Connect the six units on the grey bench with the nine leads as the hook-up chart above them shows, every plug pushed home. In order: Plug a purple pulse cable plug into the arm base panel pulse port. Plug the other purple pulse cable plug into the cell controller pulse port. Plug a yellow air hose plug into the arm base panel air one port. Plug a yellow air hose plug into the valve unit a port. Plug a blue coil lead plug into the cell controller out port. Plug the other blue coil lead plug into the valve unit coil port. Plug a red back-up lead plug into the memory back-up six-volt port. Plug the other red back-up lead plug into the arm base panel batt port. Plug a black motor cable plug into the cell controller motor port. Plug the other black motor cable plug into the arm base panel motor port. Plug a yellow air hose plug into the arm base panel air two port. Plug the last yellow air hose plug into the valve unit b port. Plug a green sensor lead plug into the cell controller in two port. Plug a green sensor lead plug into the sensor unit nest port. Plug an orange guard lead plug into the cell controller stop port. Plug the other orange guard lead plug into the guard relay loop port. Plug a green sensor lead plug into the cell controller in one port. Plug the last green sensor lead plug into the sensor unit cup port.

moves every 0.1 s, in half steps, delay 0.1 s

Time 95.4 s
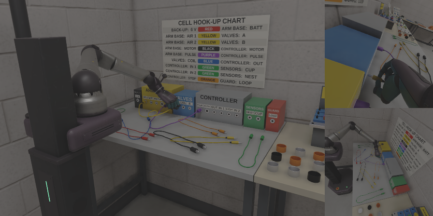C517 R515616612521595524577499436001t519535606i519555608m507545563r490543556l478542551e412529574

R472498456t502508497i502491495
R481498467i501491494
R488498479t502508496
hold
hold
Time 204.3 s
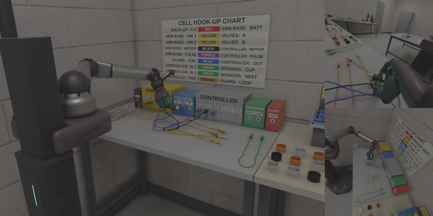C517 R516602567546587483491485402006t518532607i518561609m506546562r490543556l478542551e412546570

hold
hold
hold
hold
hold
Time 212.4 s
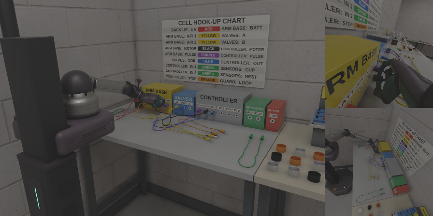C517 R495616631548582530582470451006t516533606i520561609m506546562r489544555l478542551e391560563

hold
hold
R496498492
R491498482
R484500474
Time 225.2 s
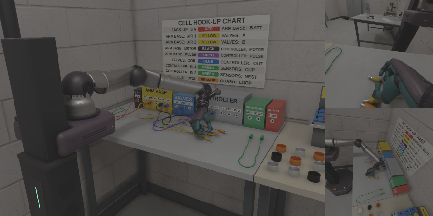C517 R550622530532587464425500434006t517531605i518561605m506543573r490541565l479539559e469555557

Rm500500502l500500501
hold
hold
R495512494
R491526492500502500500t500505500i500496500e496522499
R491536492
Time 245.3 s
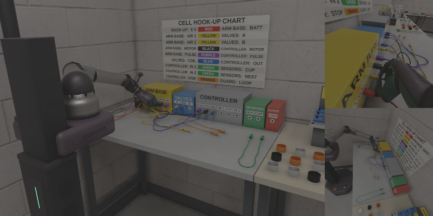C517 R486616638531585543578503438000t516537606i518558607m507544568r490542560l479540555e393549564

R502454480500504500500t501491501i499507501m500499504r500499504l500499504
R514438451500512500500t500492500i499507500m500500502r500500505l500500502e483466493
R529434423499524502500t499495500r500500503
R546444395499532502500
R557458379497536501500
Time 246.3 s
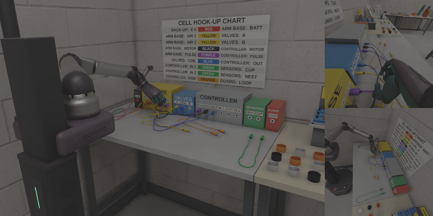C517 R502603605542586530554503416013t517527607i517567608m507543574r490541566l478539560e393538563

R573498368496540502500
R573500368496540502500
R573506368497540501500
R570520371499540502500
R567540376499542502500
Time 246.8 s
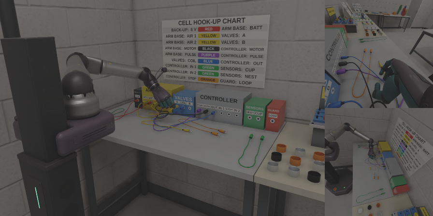C517 R516604579547587516529501404013t517527607i517567608m507543574r490541566l478539560e403538566

R560564389498540503500
R552582404498536503500
R536586430499528502500
R522576457e541556507
R510550478500508500500
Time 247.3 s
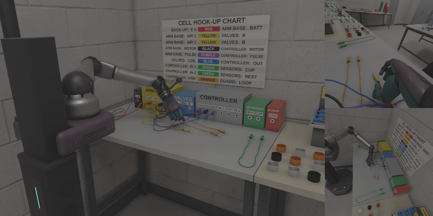C517 R527617560548587503505500400013t517527607i517567608m507543574r490541566l478539560e416547569

R502528490
hold
hold
hold
R501498498
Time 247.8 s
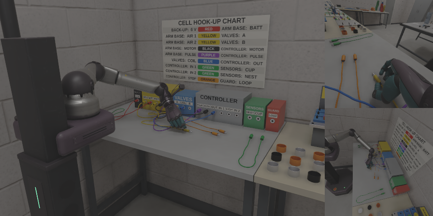C517 R528622558548587502503500400013t517527607i517567608m507543574r490541566l478539560e417550569

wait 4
R501498498
hold
hold
R502500497500512500500
R502504497500526500500
R503506495500544500500
R503510495500558500500
R503510495500566500500
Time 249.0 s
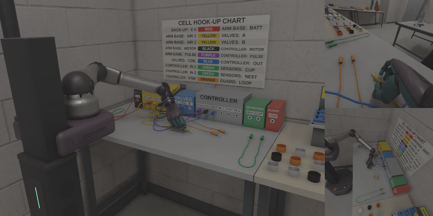C517 R528623558548587495489500401013t517527607i517567608m507543574r490541566l478539560e423552570

R503510495500568500500
R503512495500560500500
R503514495499550502500t500505499i500495500
R502522497501532503500
R502526497i501495500
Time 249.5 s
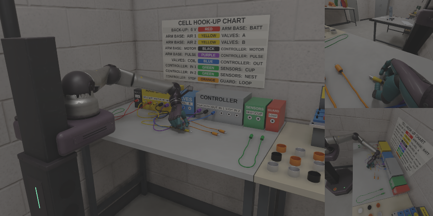C517 R528625556542587475450500413010t517529607i517565608m507543574r490541566l478539560e440555568

R501522498i501495500
Ri501495500
R499506497t500501500i500495500
Rt500503500i500495500
Rt500504500i500497500
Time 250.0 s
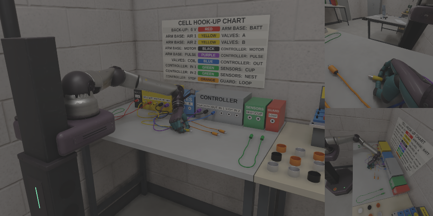C517 R528628556541588474446500416003t517532606i518558608m507543574r490541566l478539560e442556567

Rt500502500i500498499r500500499
Rt501505498i501495497m500500498r500500497l501500498
Rt501508496i502492495m500500497
Rm500500497r500500497l501500497
Rm500500497r500500497
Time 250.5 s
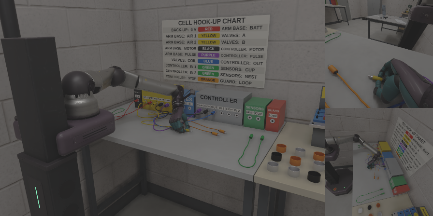C517 R528629556541588474446500416001t518534606i519556608m507543572r490540564l479539558e442556567

Rt501506497m500500497l500500497
Rt501507497i501492496m500500497r500500497
Rm500500497r500500497l500500498
R501494498t501508496i501491495m500500497l500501498
R501474498t501513493i502487492m500500497r500501498l500501498
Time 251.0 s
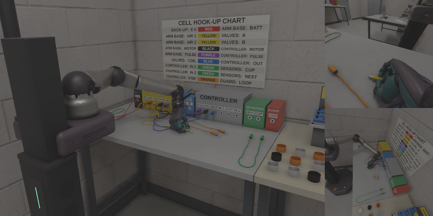C517 R528629556541588474446500416000t518534606i519556608m507543567r490540560l479540554e442556567

R500448500501492498500i502487493m500500497r500501498l500501498e478480507
R499424504504476498500t501508496i502491495r499501498l500501498
R498412510509456497500m500501498r499501498
R495406518511438498500i501491495
R495410525514428497500t501509496m500501499r500501499l500501499
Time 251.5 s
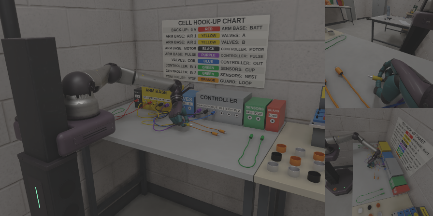C517 R528617558544588482458503409001t518534606i520556608m507544563r490542557l478541552e431548569

R495422538514420500500t501510495i501490494r500502499
R496438551514418500500
R498456567515418503500t501509496i502491495e436430487
R497472578514418505500t501510495i502490494
R497486585513418506500t501509496i502491495
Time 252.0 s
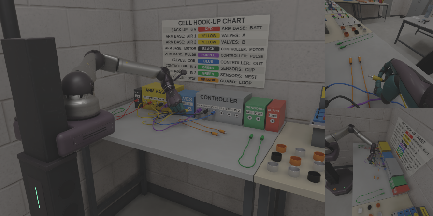C517 R528604569544588516511513401001t518535606i519556608m507545563r490543556l478542551e416532568

R499498589513416506500
R500512588511416508500t501511495i502489494
R502526582513418509500t501513493i502487492
R506546572509420511500t502515492i503486491
R508558562509428511500t502517491i503484490
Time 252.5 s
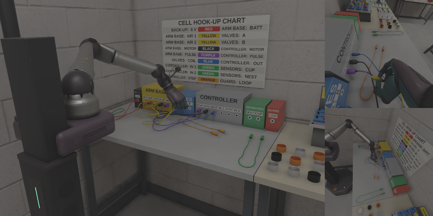C517 R527606587521588542561522424001t517535606i519556608m507545563r490543556l478542551e421518564

R515558552507446507500t503518489i504483488
R515546542505466503500t503519489
R513528526503484502500
R506514512
Rt502516491i503485490
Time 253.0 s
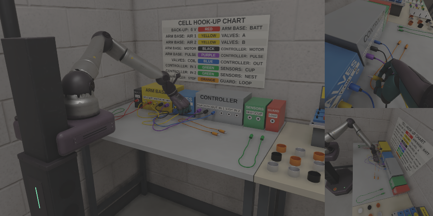C517 R528616597503587549579527446000t517535606i519556608m507545563r490543556l478542551e433515562

Rt501511494i502489493m500501499r500500499
Rt501508496i502491496
Ri500491495
Rt502509495
hold
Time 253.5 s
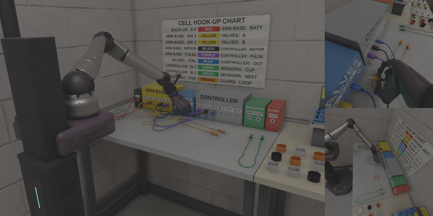C517 R528616597503587549579528446001t517535606i520556608m507546562r490543555l478542551e433515562

hold
R505498503493506503500
R511498512487514508500
R517498521479524512500
R519500525474530516500
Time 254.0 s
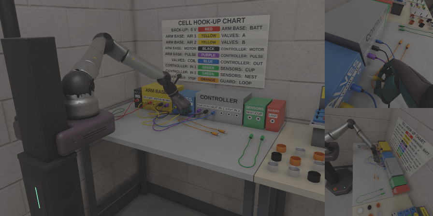C517 R529616598503589546577527442001t517535606i519556608m507546562r490543555l478542551e433520564

R518500523476528517500t502511494i502490494m500499501r500500501
R515500517480524515500t502513493i502488493
R512498511t503515492i503487492
R509498508t503516491i502485490
R507498507t502512493i501488493m500501499r500500499
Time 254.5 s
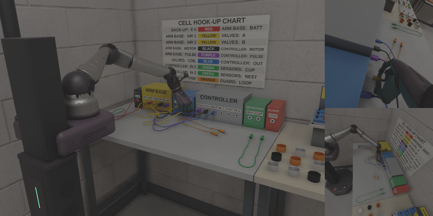C517 R532616602501595533563525427000t517535606i518556608m507545563r490543556l478542551e438530566

R507498507t502509496i502492496
R507498505
R507498505
R504498505m500500501
R505498506t503511494i501490494
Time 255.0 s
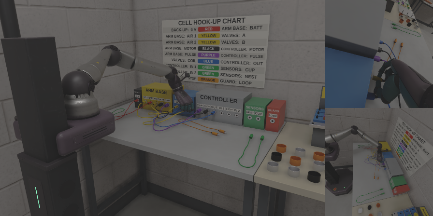C517 R533616603501595532563525426001t517535606i520556608m507546562r490543555l478542551e440531566

Rt503513493i501488493
Rt504514492i501486491
Rt504516491i501484490
Rt505518490i502483489
Rt505519489i503483488
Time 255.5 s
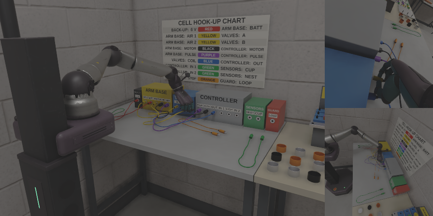C517 R533616604501595532563525426001t516535606i519556608m507546563r490543555l478542551e440532566

Ri504483488
R498498496
R488498482
R478500468
R470500455t504517490i503484489
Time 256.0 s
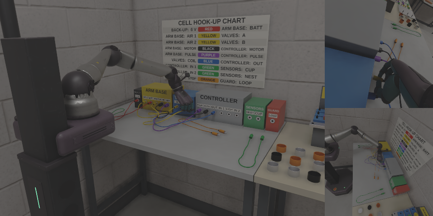C517 R533616603501595532563525426000t517535606i519556608m507546563r490543555l478542551e438530566

R468498451t503512493i502488493m500500499
R468498451t503508496i502492496e464478499
R470500452t502509495i500490494
R470500455
R477498462t502509496i500491495
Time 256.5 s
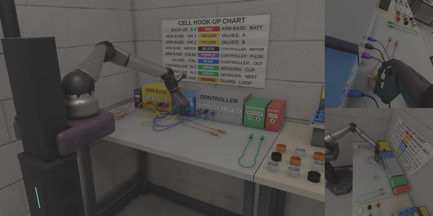C517 R527616594500595533563525427001t518535606i518556608m507546562r490543555l478542551e431525566

R486498475t500510495i502490494m500500501
hold
Rt500509496i502490495
hold
hold
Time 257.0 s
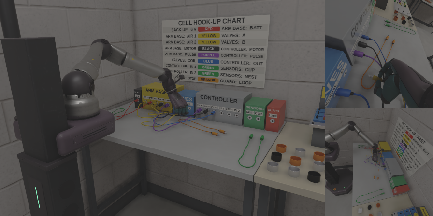C517 R525616590501595532563525427001t517535606i519556608m507546563r490543555l478542551e429523565

hold
hold
R511498512501494498500
R521498529505486496500
R531498543509480494500
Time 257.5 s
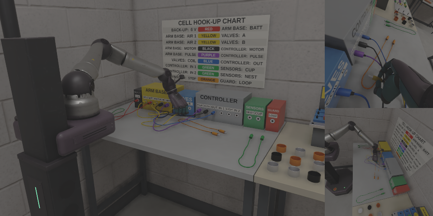C517 R526616592500594533565525428001t517534606i519555608m507546563r490543555l478542551e430523565

R536498547510476492500
R536498547510476492500
R534496543509478494500
R524498532
R515498520
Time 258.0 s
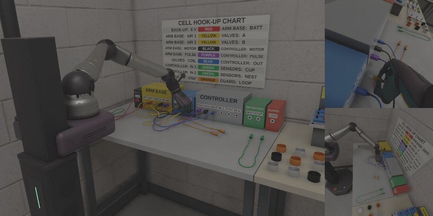C517 R532616602499592538576526440001t517534606i519555608m507546563r490543555l478542551e436524565

R509498511
R507498507
R507498505503500499500
R507498505
R505498503
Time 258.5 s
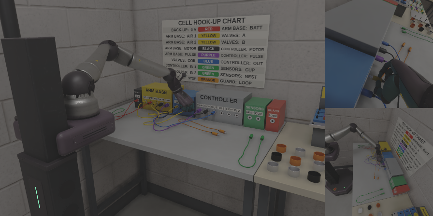C517 R533616604499592539576526441001t517534606i519555608m507546563r490543555l478542551e437525565

R504496505
hold
hold
Rt502512494i503488493
Rt502514493i503487492
Rt502516491i503485490
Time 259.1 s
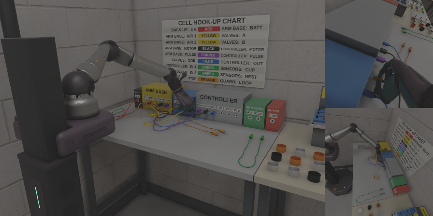C517 R534616604499592540576526441001t517535606i518556608m507546563r490543555l478542551e438525565

Rt503517490i504484489
R502498501t504522486i505479484
R502498504500500500500t504523486
R505498506
R506498509500502500500
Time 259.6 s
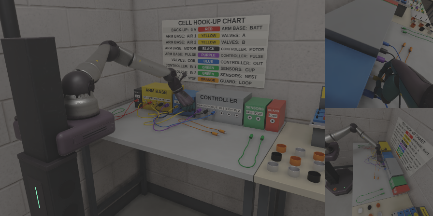C517 R534616605499592539576526441000t517535606i519556609m507546563r490543555l478542551e438526565

R508496513500504500500
R510496514
R508498513500504500500
R508496513
R509496516501502498500i506478483
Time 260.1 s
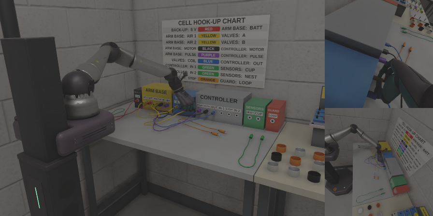C517 R535616606500592539575526439000t516536606i518556609m507546563r490543555l478542551e439528565

R507494517
R506496519
R506498519
R507500517
R508500513
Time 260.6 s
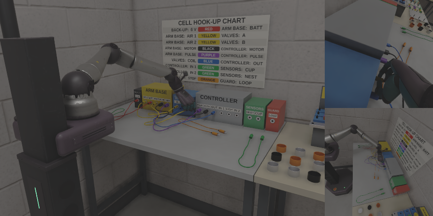C517 R536616608501592539574526438000t515536606i518556609m507546563r490543555l478542551e440529565

R507498507
R507494507
R504496505508500496500
R500498500519500487500
R496500495523498482500
R498500496517498485500
